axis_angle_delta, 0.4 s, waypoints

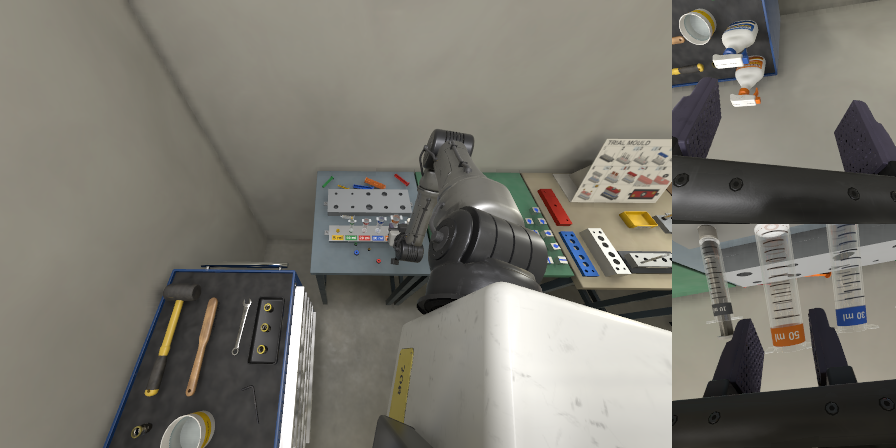R 92 -563 129, 25 -78 -57, 95 31 0, 39. L 338 487 673, 0 0 -100, 0 100 0, 94. Base. Head -71 60. Camera 182 -63 920, 16 -48 -86, -95 -32 0

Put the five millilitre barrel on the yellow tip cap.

right position: 1.0 -0.1 5.5; rotation: 0.45 0.17 0.87 7.0; gripper: 0.0
left position: 0.0 0.0 0.0
head: 0.1 0.0
